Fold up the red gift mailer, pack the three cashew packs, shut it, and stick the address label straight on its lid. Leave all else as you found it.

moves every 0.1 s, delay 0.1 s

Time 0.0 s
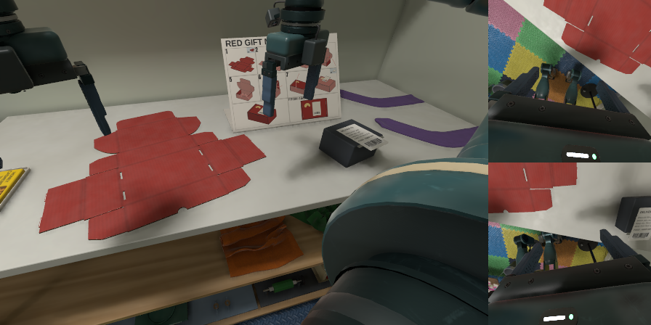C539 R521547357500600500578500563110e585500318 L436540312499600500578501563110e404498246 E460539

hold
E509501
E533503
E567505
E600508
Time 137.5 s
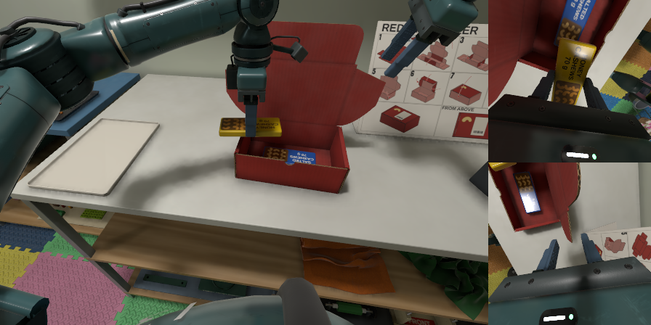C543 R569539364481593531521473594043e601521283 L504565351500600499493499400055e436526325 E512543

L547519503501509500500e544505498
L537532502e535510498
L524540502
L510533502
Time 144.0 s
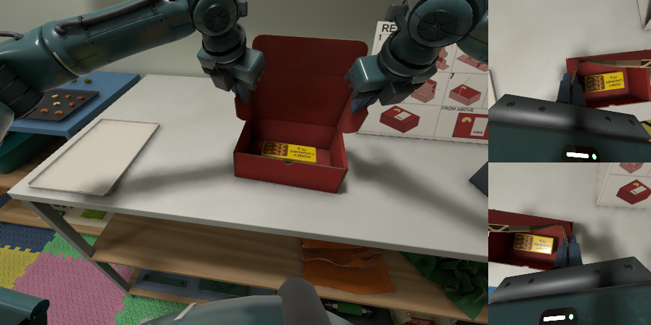C543 R556556354503586551599491509002e609531278 L498555366519585549587509451002e418527321 E512543

R492501500502518505500 L507500497498482495500
R492502501502517505500 L506501497499483495500
R493503500504515505500 L506502495501486495500
R494505498507512503500 L504504494505489496500
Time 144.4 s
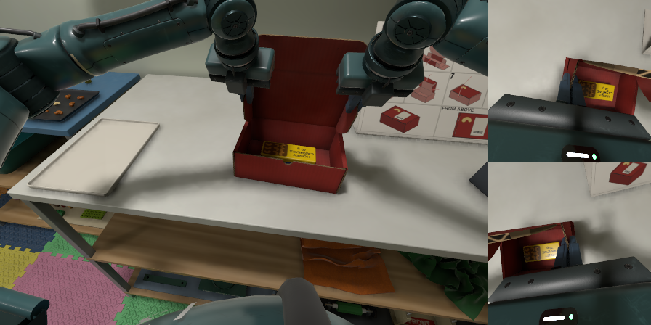C543 R553556353511585551598499481002e605531282 L500556365512584552597500477002e422527323 E512543

R495508494512506500500 L502507491511494496500
R496512490516502497500e510508491 L500511489516498497500e489506498
R496514489518500496500 L499513488518501497500e489507497
R496515489518499496500 L499514489517501498500
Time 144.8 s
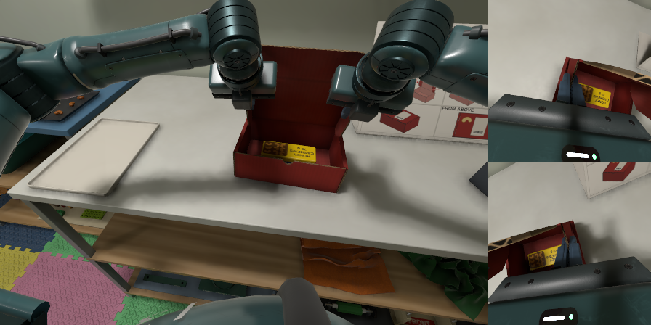C543 R552559351517575564595504470002e607533281 L501558361512574566599495487002e421529322 E512543

R496516490518499496500 L499515490517501498500
R497517491518499496500 L499516491517501498500
R497517492518499496500 L499517492517500498500
R497518493517499496500 L500518493517500498500
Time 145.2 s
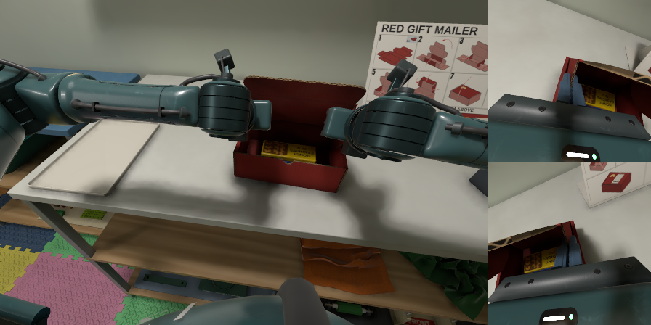C543 R551565347521553582596506472002e610540277 L500564357516553583599493485002e417535322 E512543

R498518494517500496500e500513500 L500519494517500498500e505518501
R498517495516500496500e498518500 L500518495516501499500e506515501
R498512497509499498500 L501511497510501500500e505509501
R498506498503499499522 L501505498503500501522e503504501
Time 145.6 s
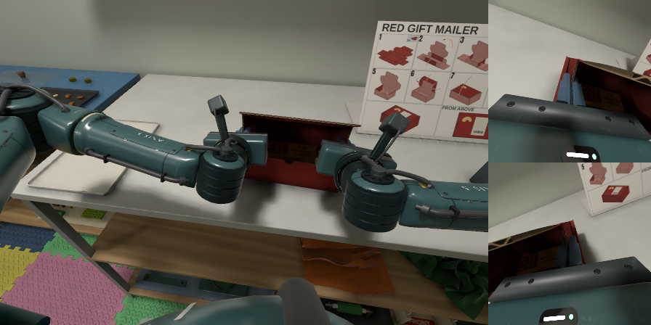C543 R550572344523528593596508473002e610547277 L500571355519528594598491483002e418542322 E512543

Le501500501
R499501500 L501501500
hold
hold
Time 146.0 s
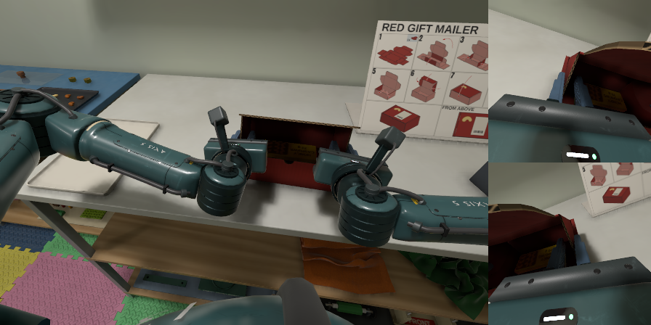C543 R550573344523525594596508475023e610549276 L500572354519526595598492483024e419543322 E512543

hold
hold
hold
R500499496496499499500 L498499496497501503500
R500498491491498498500 L496498492493503505500
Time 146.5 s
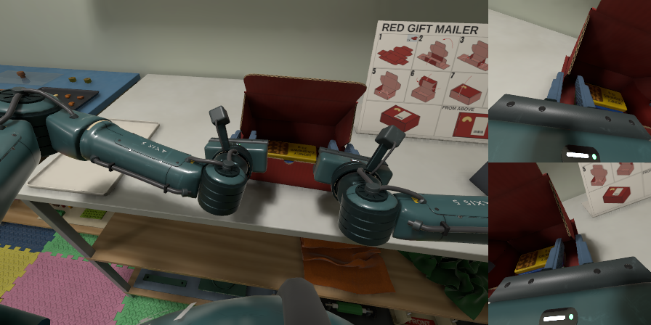C543 R550573344523526594596507475024e610549276 L500572354519527595598493483024e419543322 E512543

R500496488490497497500 L496496490492503506500
R499497488489497497500 L496497489491503507500
R498497485486498500500 L496497485487502506500
R496497481483499502500e502487500 L495497480483501504500
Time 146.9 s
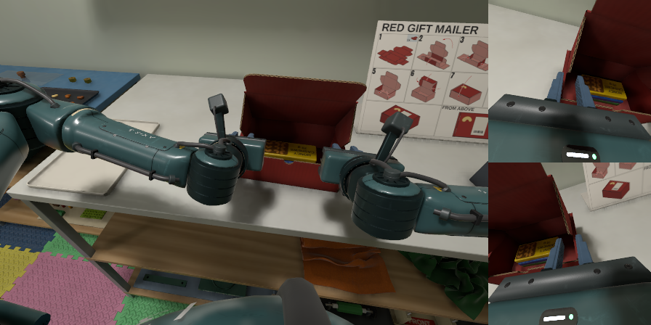C543 R549572339520540589598500478024e612545275 L498571349520540590598500479024e416540321 E512543

R496496481482500503500e502485501 L496495481482500503500
R499495484483500505521e502487498 L494494485482500503476
R509492488486501510500e513491485 L478494497483501500500
R519490490490503515500e524495471 L463495509484503496500
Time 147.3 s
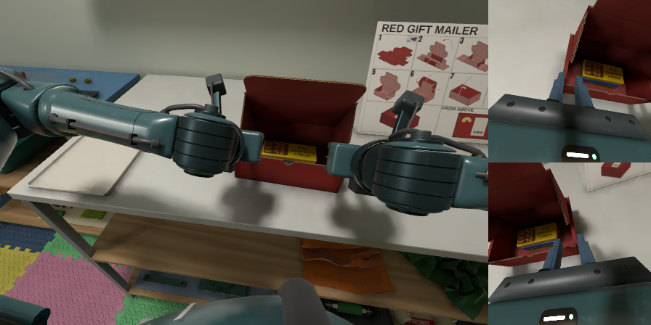C543 R548570331516562577598502478034e613540275 L495569342518562576597499478015e414535320 E512543

R524488492493504517500e528496462 L466498525485504494500
R525487494493504518500e525497461 L480501538486504495500
R523487497491505517500 L494505547487503497500
R519487500489505515500 L502508549488502498500
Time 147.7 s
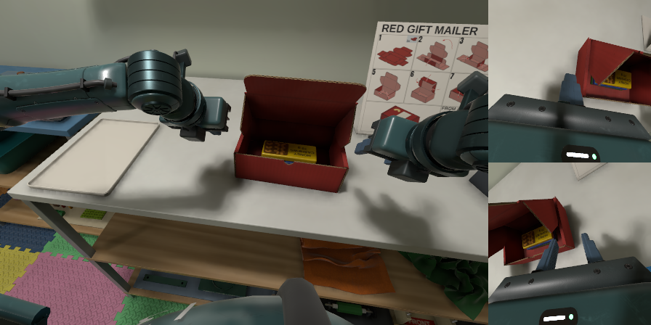C543 R557565328504572569594521472045e623538260 L484568352525574562596489474000e396534310 E512543

R515484504488506513500e504497493 L505507550489502498500e519499513
R512484506487507512500e499492502 L506507548489502498500e512497508
R509485507486507512500 L508508543489503495500e524503514
R507485508486506512500 L510509536488504493500
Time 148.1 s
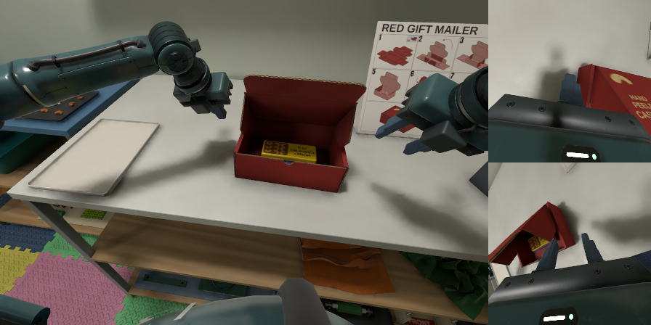C543 R565558330493584554584535457045e625536256 L486571375531584545594480474000e403534315 E512543

R504487507487505513500 L512511524488505489500
R501489506489504515500 L512510514489505487500
R499491505491503517500 L512510507490504486500
R497492504493502518500 L512509505490504485500
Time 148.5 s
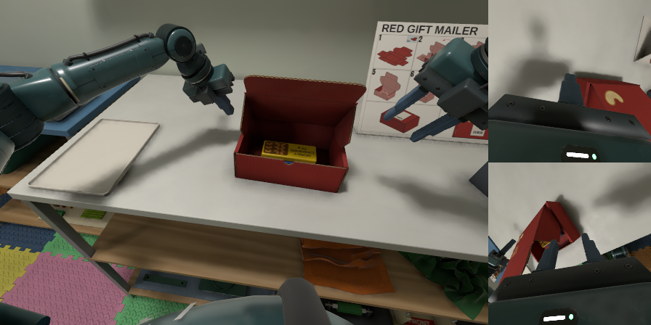C543 R566552333477589539572543445045e623534259 L491575385547584527587460472000e411539319 E512543

R496493503494501518500 L512509504490505485500
R495494503494501518500 L512509504490505485500
R495495503494500519500 L515509503489505486500
R495495503495500519500 L518509501489505487500
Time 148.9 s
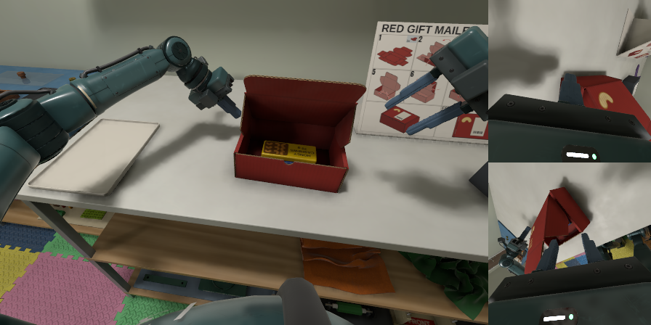C543 R564550334455583532558555439045e624537259 L496579387566575511574438475000e416547320 E512543

R495494503495501519500 L527509497488505489500
R494494503495501519500 L535510494487505492500
R494495503495500519500 L543510490487505496500
R495494503496500519500 L545509488489505500500
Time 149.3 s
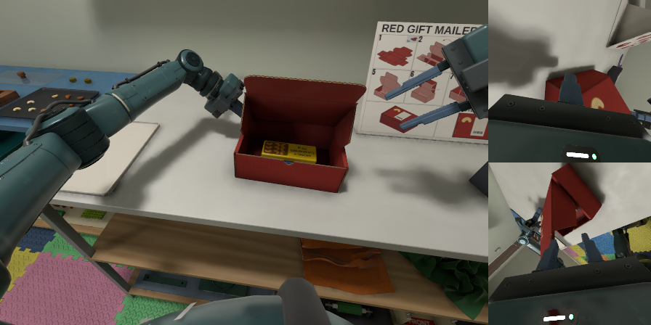C543 R562547335433569527540564434045e624541258 L508583385576565492563424482000e429552323 E512543

R495494502496500519500 L530505491494503501500
R495494502496500519500 L511502496
R494494503495500519500 L499501500500500500500
R494493503495500519500 L499500501
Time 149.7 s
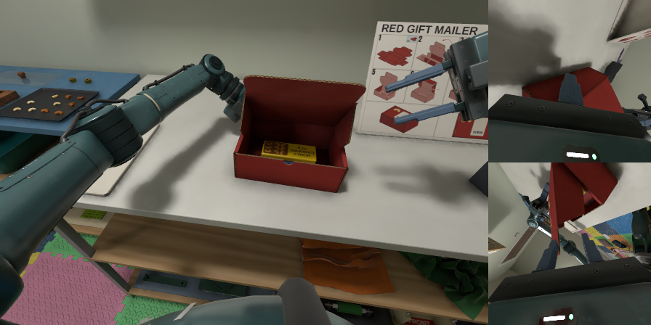C543 R560545336416549524521569430045e624547257 L519585382575564484563423486000e443551325 E512543

R496493503496500519500e500511496
R496494502496500519500e499512497 Le499496501
R496493503496501519500
R496493503495501519500
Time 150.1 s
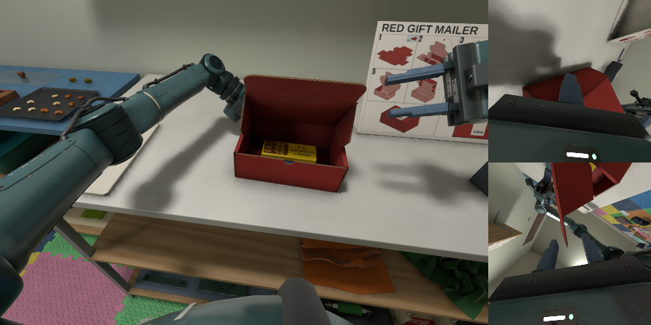C543 R558542338407528522503568426045e623552257 L519585382575564483563423486000e443551325 E512543

R497493503495500519500e493523501
R497493503496500518500e490527503
R498496502498500511500e492520502
hold
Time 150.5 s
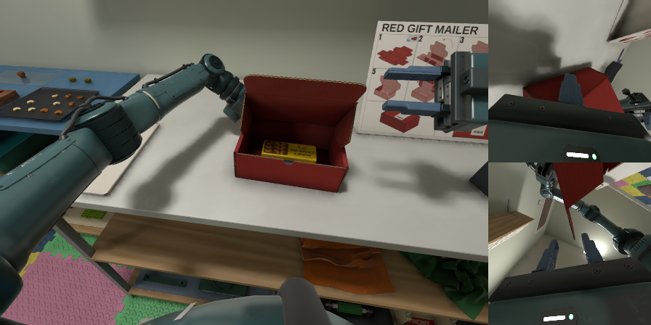C543 R557539339402501522483560422045e620561257 L518585382575564484563423486000e443550325 E512543

hold
R500500500500500500500
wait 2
R487502500502500500485e494510503 L500501498
R474505500504501499500e491514506 L499503497500501500500
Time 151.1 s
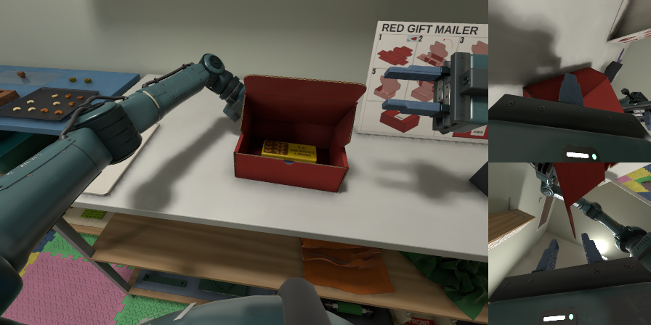C543 R556539339402500522483560422045e619563257 L518585382575564484563423486000e443550325 E512543

R468506500505501499500 L499504497
R471504500504501499500 L499503497
R482503500
R494501500501500500500
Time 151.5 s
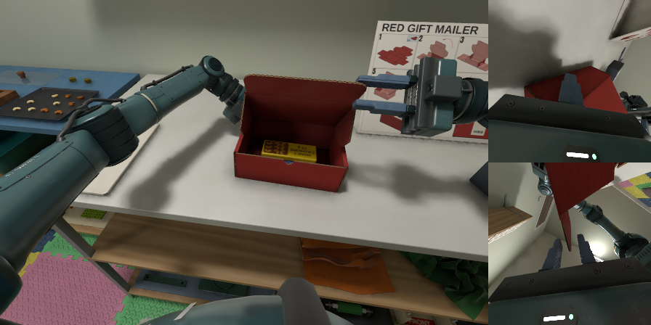C543 R545540339403500523483565426030e616568259 L518586381575564483563423485000e441551325 E512543

R500501500
hold
hold
R500500500500500500470
hold
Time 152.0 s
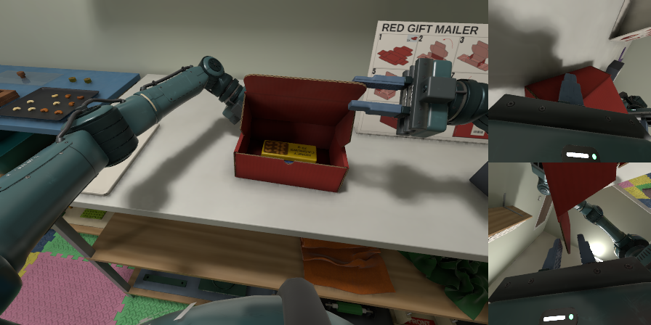C543 R543541339403500523483566427030e616568260 L518586381575564483563423485000e441551325 E512543

hold
hold
hold
hold
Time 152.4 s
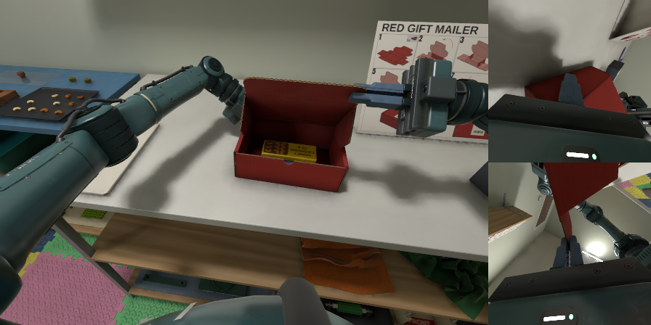C543 R543541339403500523483566427003e616568260 L518586381575564483563423485000e441551325 E512543

hold
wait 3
R500503497507500498500
R499505495515500496500
R499507494518500496500
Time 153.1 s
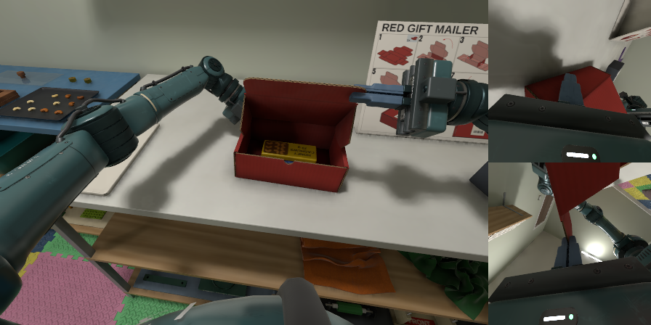C543 R543541339403500523483567427002e616569259 L518586381575564483563423485000e441551325 E512543

R499507495518500496500
R499507495518500496500
R499507496519500496500
R499508496519500496500
